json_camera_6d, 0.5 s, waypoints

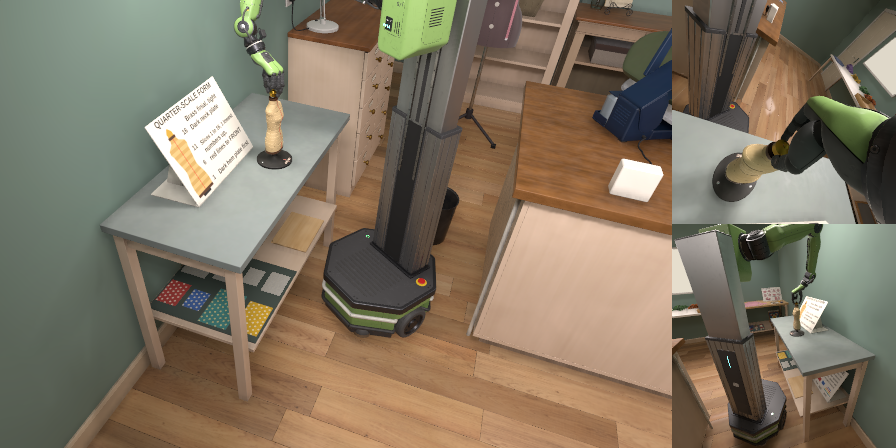R -218 -461 1714, -7 78 62, 82 40 -41, 16, tips 16 25 124, 15 67 126, 7 45 69, -11 42 61. Base. Camera 1811, 6 -77 -64
{"arm": {"position": [-0.218, -0.461, 1.714], "rotation": [0.565, -0.480, 0.671, 0.822, 0.397, -0.408], "gripper": 0.016, "thumb": [0.016, 0.025, 0.124], "index": [0.015, 0.067, 0.126], "middle": [0.007, 0.045, 0.069], "ring": [-0.011, 0.042, 0.061]}, "base": [0.000, 0.000, 0.000]}

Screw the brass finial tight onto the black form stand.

{"arm": {"position": [-0.218, -0.461, 1.714], "rotation": [0.567, -0.487, 0.664, 0.822, 0.388, -0.417], "gripper": 0.002, "thumb": [0.001, 0.035, 0.124], "index": [0.031, 0.057, 0.125], "middle": [0.007, 0.045, 0.068], "ring": [-0.011, 0.042, 0.059]}, "base": [0.000, 0.000, -0.001]}
